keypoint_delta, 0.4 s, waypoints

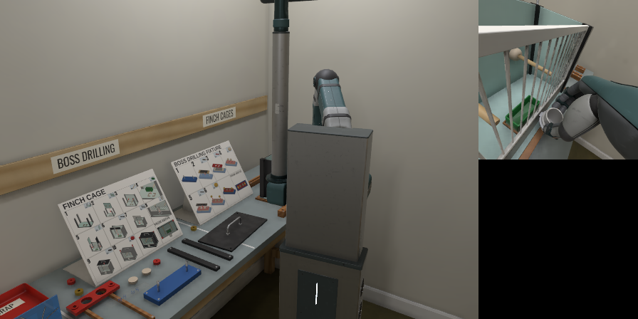R 314 723 1814, -34 92 18, 48 1 88, 28, tips 15 24 125, 21 67 125, 5 68 125. Base. Camera 798, -1 31 95, 100 2 0

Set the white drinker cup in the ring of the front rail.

R500502500507501514493500487t501509498i500495499m499497499
